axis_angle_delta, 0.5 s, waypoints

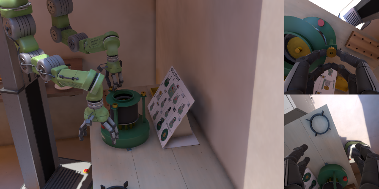R 551 -481 248, 0 0 -100, -100 -5 0, 119, tips 19 -67 146, 18 68 147, -18 67 147, -18 -68 147. L 463 -32 244, 0 0 -100, -76 65 0, 18, tips 19 16 146, 18 -18 146, -18 -6 142, -18 5 143. Base. Camera 1011 -1473 1034, -23 84 -48, 97 25 -2

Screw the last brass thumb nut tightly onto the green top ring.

right position: 0.0 0.0 0.0; gripper: 11.9; index: 0.0 0.0 0.0; middle: 0.0 0.0 0.0; ring: 0.0 0.0 0.1
left position: 0.5 -1.8 0.0; rotation: 0.00 0.01 -1.00 64.7; gripper: 0.3; thumb: 0.0 -1.6 -0.6; index: 0.0 2.4 -1.0; middle: 0.0 1.0 -0.5; ring: 0.0 -1.1 -0.5
base: 0.0 0.0 0.0
